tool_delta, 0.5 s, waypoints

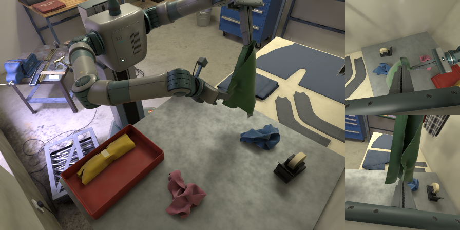R 176 585 633, 69 61 39, 55 -9 -83, 2. L 250 415 730, 9 77 -63, -87 -25 -43, 2. Base. Camera 887, -4 73 68, 100 5 0

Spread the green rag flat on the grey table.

R500503469494482489503 L493492503495499536498 B500500500
